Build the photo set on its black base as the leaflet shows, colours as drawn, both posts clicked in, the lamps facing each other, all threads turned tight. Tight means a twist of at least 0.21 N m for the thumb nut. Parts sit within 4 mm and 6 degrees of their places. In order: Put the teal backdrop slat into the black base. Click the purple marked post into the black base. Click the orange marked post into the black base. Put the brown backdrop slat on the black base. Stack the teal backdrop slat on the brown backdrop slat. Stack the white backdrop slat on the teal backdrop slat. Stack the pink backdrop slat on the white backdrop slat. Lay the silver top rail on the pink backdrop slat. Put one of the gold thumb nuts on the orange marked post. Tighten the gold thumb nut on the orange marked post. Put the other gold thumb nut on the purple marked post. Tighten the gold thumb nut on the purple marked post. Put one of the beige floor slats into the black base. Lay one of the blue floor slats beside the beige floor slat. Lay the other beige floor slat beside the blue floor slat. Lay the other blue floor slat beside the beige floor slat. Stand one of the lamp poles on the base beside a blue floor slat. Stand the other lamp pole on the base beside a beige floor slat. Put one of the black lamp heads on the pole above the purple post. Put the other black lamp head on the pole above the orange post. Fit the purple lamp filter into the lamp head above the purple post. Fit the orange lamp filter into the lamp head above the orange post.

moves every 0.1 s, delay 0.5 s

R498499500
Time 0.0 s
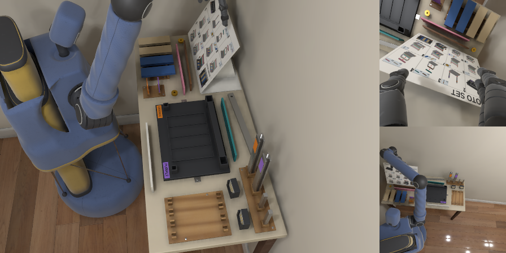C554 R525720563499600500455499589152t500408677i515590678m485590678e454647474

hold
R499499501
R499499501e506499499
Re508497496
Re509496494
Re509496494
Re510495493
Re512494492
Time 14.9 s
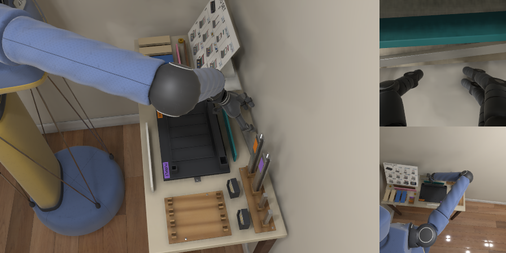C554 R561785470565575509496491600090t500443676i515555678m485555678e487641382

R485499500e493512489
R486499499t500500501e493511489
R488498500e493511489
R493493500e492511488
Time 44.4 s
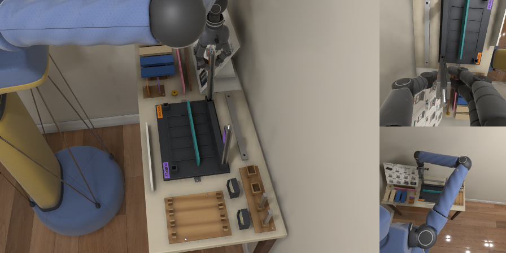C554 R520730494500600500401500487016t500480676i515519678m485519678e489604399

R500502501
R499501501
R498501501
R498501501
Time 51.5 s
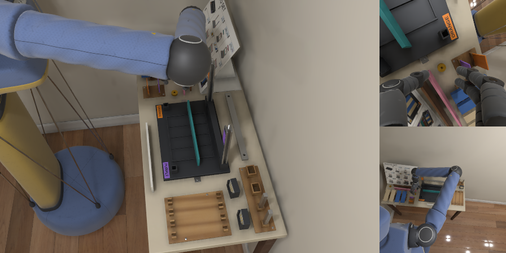C554 R485775509480598508409479537060t500458676i515541678m485540678e494642407

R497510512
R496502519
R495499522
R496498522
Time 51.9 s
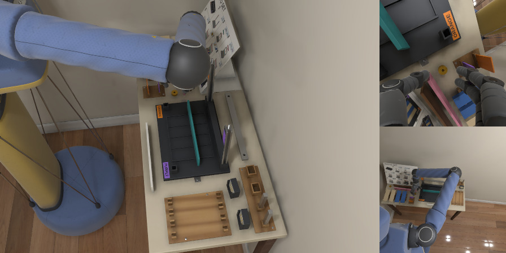C554 R485779509480598508410479538060t500458676i515541678m485540678e494646407

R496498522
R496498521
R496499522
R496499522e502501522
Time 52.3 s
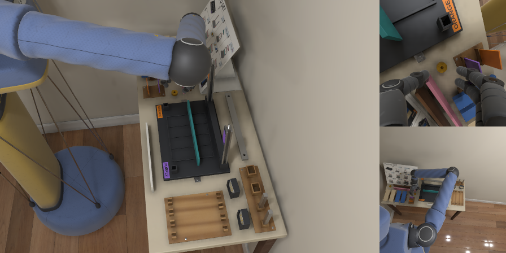C554 R484784515480598508410479538060t500458676i515541678m485540678e495649412

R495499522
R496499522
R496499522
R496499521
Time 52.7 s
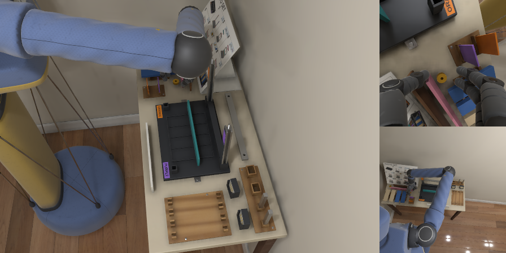C554 R483784524480598508410479538060t500458676i515541678m485540678e496650421

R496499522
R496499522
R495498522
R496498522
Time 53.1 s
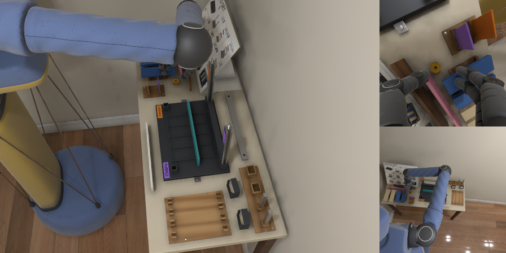C554 R482784533480598508410479538060t500458676i515541678m485540678e497651430

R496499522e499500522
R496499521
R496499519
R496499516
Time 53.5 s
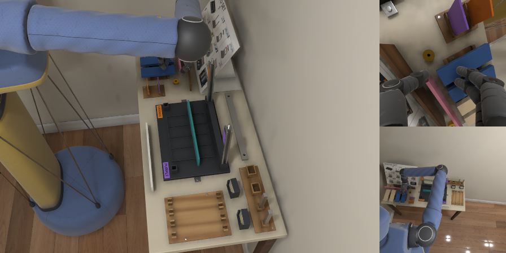C554 R480784543480598508410479538060t500458676i515541678m485540678e496653438

R498499510
hold
hold
hold
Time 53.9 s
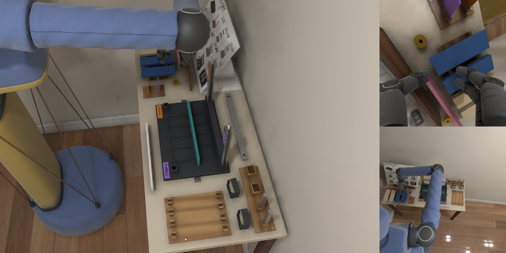C554 R479784552480598508410479538060t500458676i515541678m485540678e496653447

hold
hold
hold
R499500500
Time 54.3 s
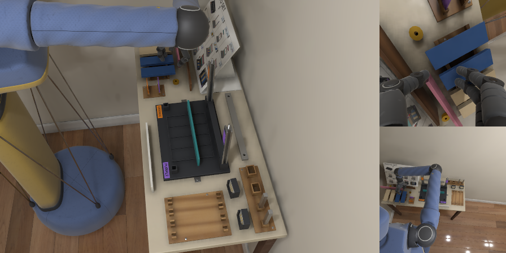C554 R479784555480598508410479538060t500458676i515541678m485540678e496653451

hold
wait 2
R499495498499500499500t500508500i500492500m500492500
R500491496t500511500i500488500m500488500
R500484497t500511500i500488500m500488500
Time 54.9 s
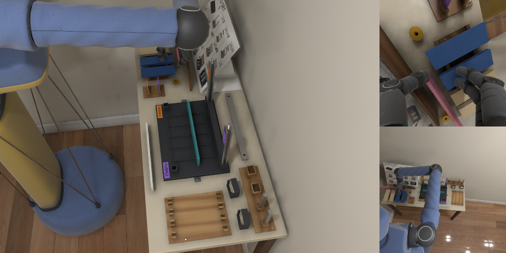C554 R479784555480598508410479538060t500458676i515541678m485540678e496654451

R500478498500499500500t500502500i500498500m500498500
R503473499500496499500t500512497i500491498m500491498
R507472499500492498500t500501500i500498500m500499500
R514475497500488496500t500513497i500489498m500489498
R520482494499484495500t500498502i500501501m500501501e500474506
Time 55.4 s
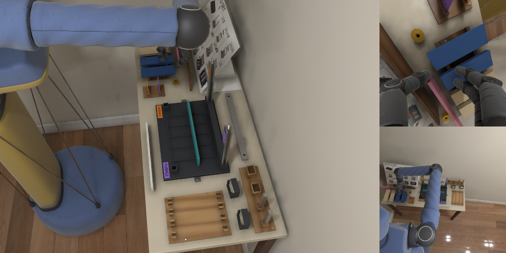C554 R479783554481598507410480538049t500463676i515535678m485534678e496652450

R525490492498481494500t500507499i500494499m500494499e500476511
R527499492498480493500t500495502i500504501m500504501e499482512
R524511491498482493500
R521515493498485494500
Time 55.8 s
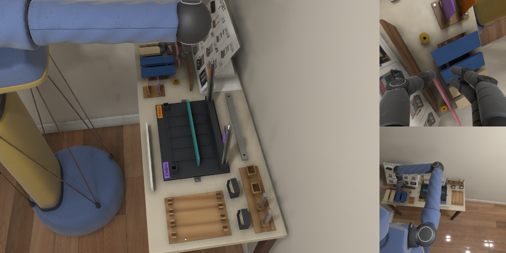C554 R481772553483598506407481532030t500473675i515526677m485526677e497645448

R511519495499490497500
R504515498500495499500
R501509499
hold
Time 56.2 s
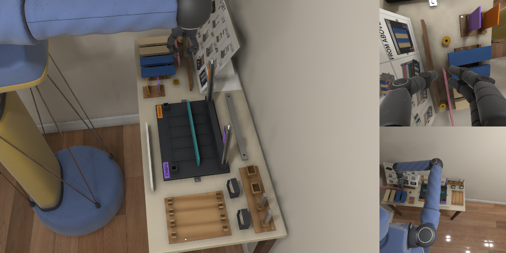C554 R492768549490599501401490506023t500477675i515523677m485523677e497635451

hold
hold
hold
R498503501t500504500i500496500m500497500
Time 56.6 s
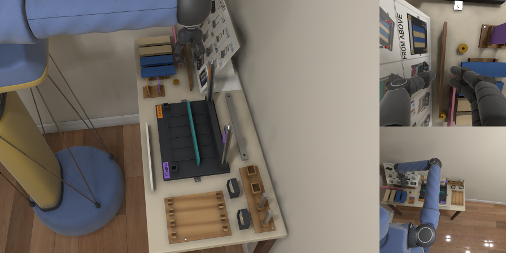C554 R498776546494600498401494490032t500472676i515526678m485526678e496636454

R498508501t500505500m500496500
R498512501i500496500
R498512501t500505500i500496500m500496500
R497510500t500505500i500496500m500496500
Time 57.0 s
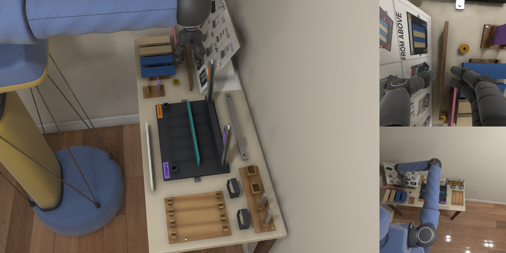C554 R498776546495600499401495490032t500472676i515527678m485526678e496637454

R498507500i500496500m500496500
Rt500505500i500496500m500496500
R499500501t500504500i500496500m500496500
Rt500504500i500496500m500496500
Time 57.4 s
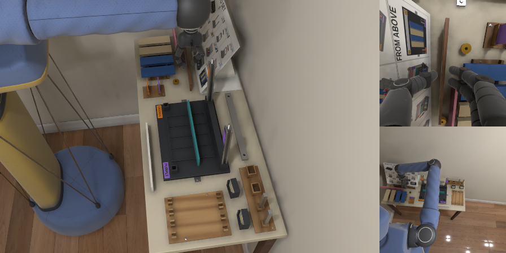C554 R498781547495600499401494490023t500477676i515523678m485523678e496639455

Rt500505500i500496500m500496500
Ri500496500m500496500
Rt500505500i500496500m500496500
Rt500505498i500497499m500497499
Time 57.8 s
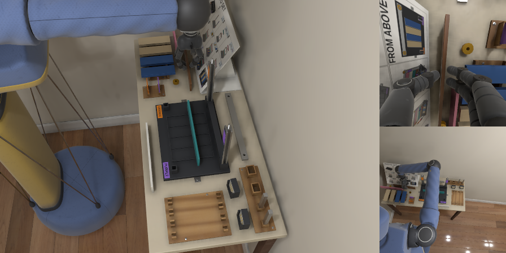C554 R498784546495600499401494490015t500482676i515519678m485519678e496642455

Rt500516492i500488495m500489495
R499496500t500526485i500480490m500480490
R499492500t500529483i500477489m500477489
R499483498i500477489m500477489
R500474494
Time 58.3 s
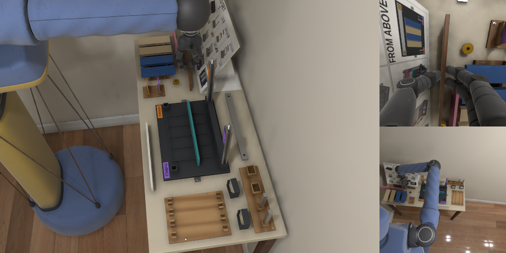C554 R498783546495600499401495490005t500487677i515514678m485514678e496642455

R503463484e503473480
R504456476e502466473
R506450469500499501500
R507450466
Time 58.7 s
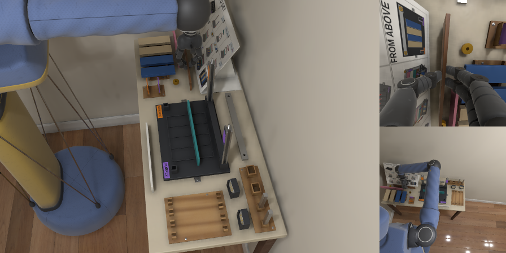C554 R498782546495600499401495490002t500489676i515513677m485513677e496641455

R509450463
R509451462
R508452462e492466459
R509452461
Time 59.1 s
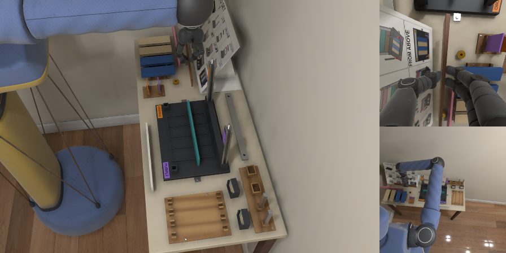C554 R500768540495600499401495490001t500489676i515513677m485513677e497629446

R509452459499499501500
R510453458
R511456458
R511457456e483474459
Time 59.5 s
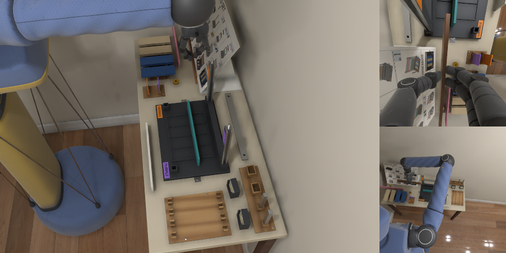C554 R503747524495600500401495489001t500489676i515513677m485513677e496615427

R512459455
R514461453499499500500
R514466451
R516471448e479487461
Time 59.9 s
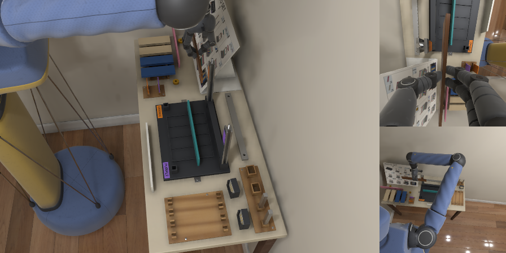C554 R508727506495600500401495488001t500489676i515513677m485513677e490601408

R519480446
R520489445e482498466
R519503449e484494474
R516513456e488497481
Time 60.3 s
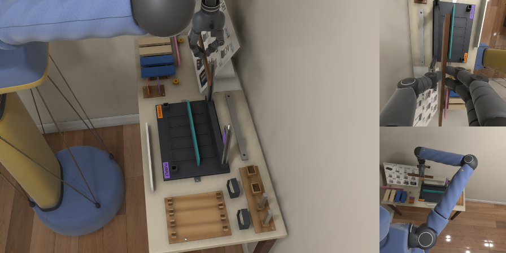C554 R513709486495600500401495488001t500489676i515513677m485513677e482591390

R510519473e497508489
R504518488e501511494
R500511497e502507498
hold
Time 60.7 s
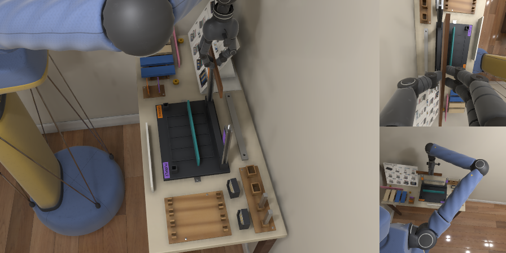C554 R520701466495600500401495488001t500489676i515513677m485513677e473587373

hold
hold
hold
hold
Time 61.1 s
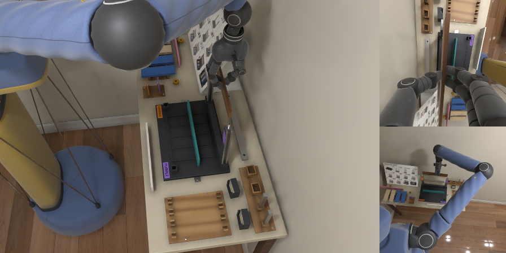C554 R527709449494600499401494488001t500489676i515513677m485513677e470588367

R499500502500499501500
R499502503501499502500
R499503503501500503500
R499504502
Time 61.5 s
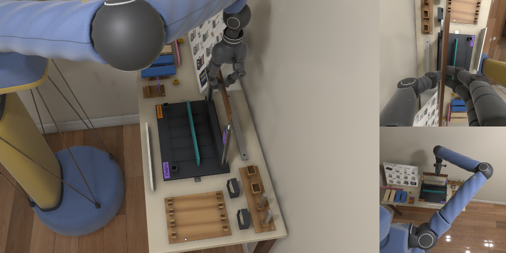C554 R526710449494600499401494488001t500489676i515513677m485513677e470589367

R499504501
R498503501
R498503501
R498504501
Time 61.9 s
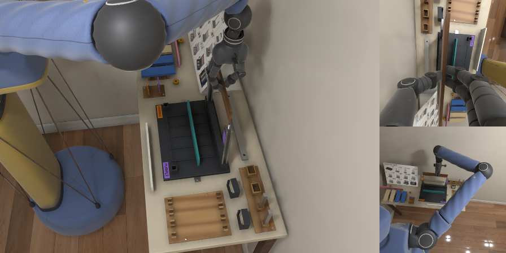C554 R527710449493600500401493487001t500489676i515513677m485513677e471589368

R498504501
R498504501
R499504501t500527485i500476489m500477489
R499504501
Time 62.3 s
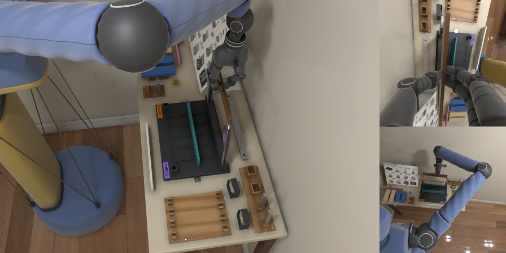C554 R527713449491600500401491487001t500489676i515513677m485513677e472591368

R498504501
R498503501
R498502500
R499502501
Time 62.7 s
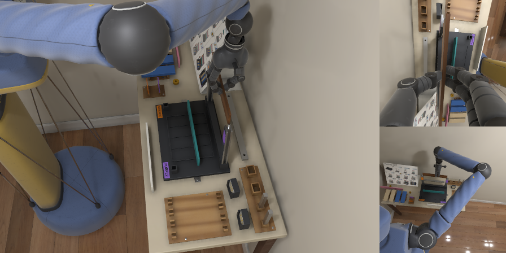C554 R527715449491600500401491487001t500489676i515513677m485513677e472592368

R499502501
R499502501
R498503501
hold
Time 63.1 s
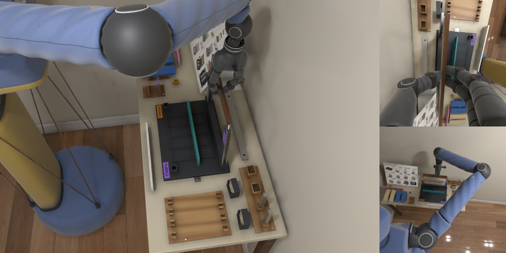C554 R527718449491600500401491487001t500489676i515513677m485513677e473593368

hold
hold
hold
hold
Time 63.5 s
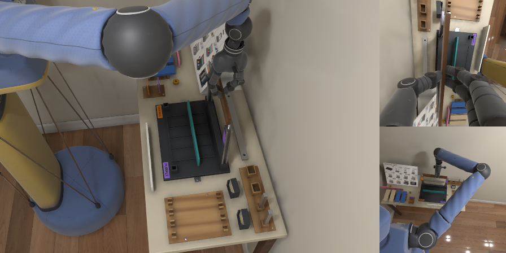C554 R527719449491600500401491487001t500489676i515513677m485513677e473594368

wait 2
R498500501t500528484i500477490
R498509501
R498518501
R499523501
R499525501
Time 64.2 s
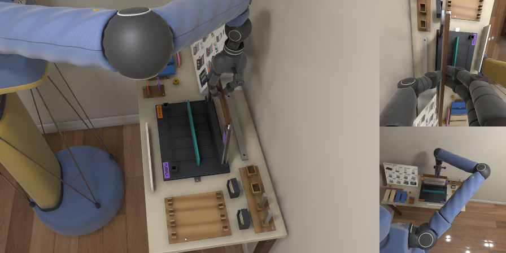C554 R526720449491600500401491487001t500489676i515513677m485513677e473595368

R498526501
R498525501
R499524501
R498525501499500500500
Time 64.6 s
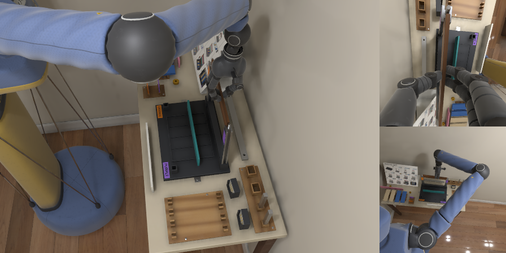C554 R526724449491600500401491487001t500489676i515513678m485513677e474597369

R499525501
R499525501
R498525501
R498525500500500500500
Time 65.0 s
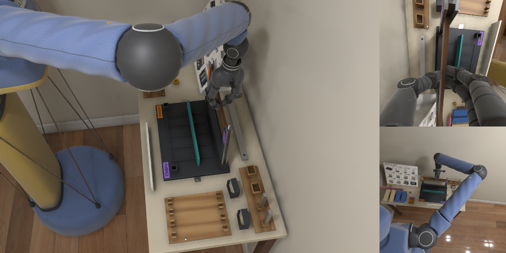C554 R526738449491600500401491487001t500489676i515513678m485513677e477604370

R499525500
R498525501
R498525501
R499524501
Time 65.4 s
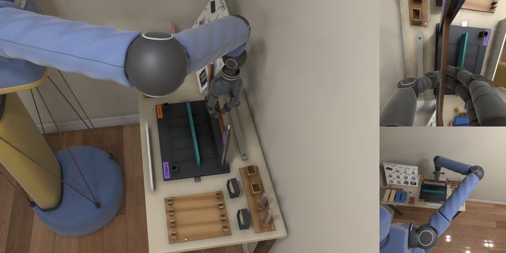C554 R526749450490600499401490487001t500489676i515513678m485513677e480611372

R499521501
R498516501
R498507501
R499500501
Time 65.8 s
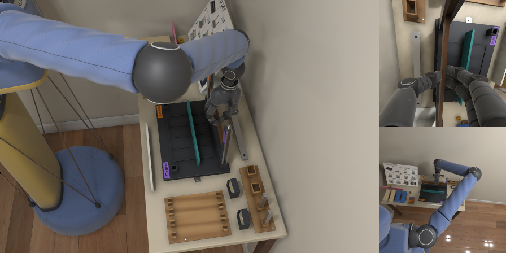C554 R526761449490599499401490487001t500489676i515513678m485513677e482618374

hold
hold
Rt500520490i500484493m500484493
Rt500506497i500495498m500495498
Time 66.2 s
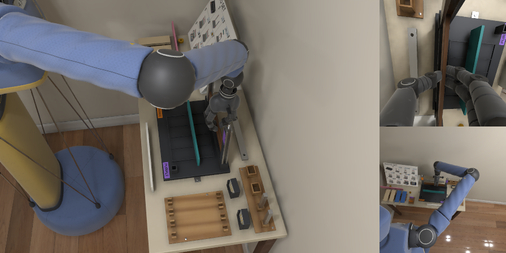C554 R526770449490599499401490487001t500489676i515513678m485513677e483624376

Rt500499500i500501500m500501500
Rt500498500i500502500m500502500
Rt500497500i500503500m500503500
R499496501t500495500i500504500m500504500
R500487501t500485500i500512500m500512500
R499478501t500487500i500510500m500510500
R491472502
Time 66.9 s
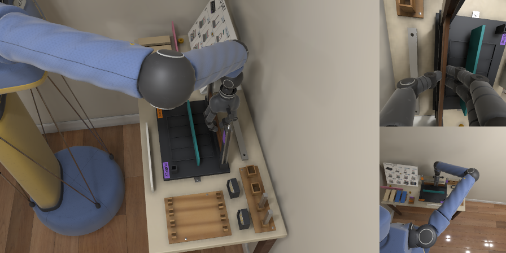C554 R526770449490600499401490487006t500487676i515515678m485515678e483625376

R481472503e494484492
R465483505500500499500
R451498505499500498500
R452517505500500498500
R464528505500500499500
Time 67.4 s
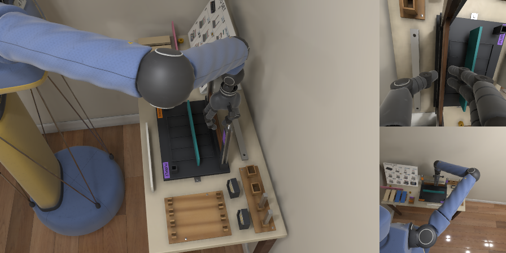C554 R527765450490600499401490487026t500475676i515524678m485524678e483622374

R478529504e502524498
R489522503e500526495
R496512501e498521493
R497503500e498510495
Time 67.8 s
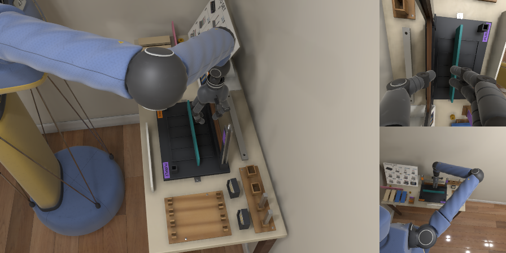C554 R516759451492600499401492487032t500472676i515526678m485527678e479618369

Re499502498
hold
Rt500503500i500496500m500497500
R499503501500500499500i500495500m500496500
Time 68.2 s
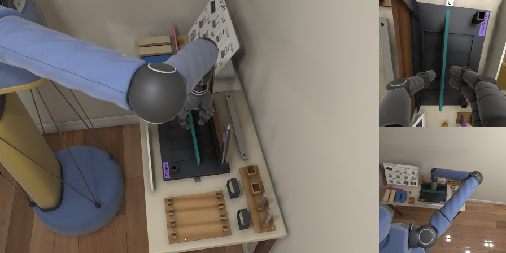C554 R503770453494600498401494487032t500472676i515527678m485527678e479628367

R498508501t500504500i500495500
R498511500t500503501i500495500m500496501
R498512500t500503501i500495500m500496501
R497510500t500504500i500495500m500495500
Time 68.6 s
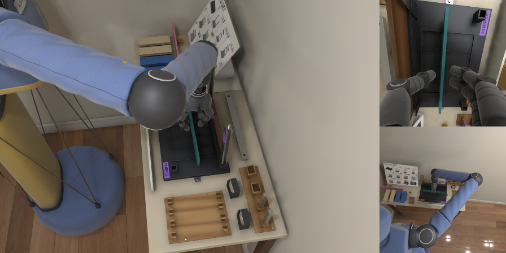C554 R502772452494600499401493487032t500472676i515527678m485527678e479630366

R498506501t500505500i500495500m500494500
R498502501t500505500i500495500m500494500
R498500501t500505500i500495500m500495500
Rt500505500i500495500m500494500
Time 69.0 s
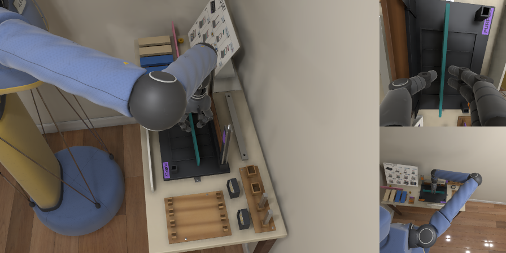C554 R502775452494600499401494487024t500476676i515521678m485523678e479632367

Rt500505500i500495500m500494500
Rt500502500i500498500m500494500
Rt500505498i500496498m500496498
Rt500517492i500487494m500487494
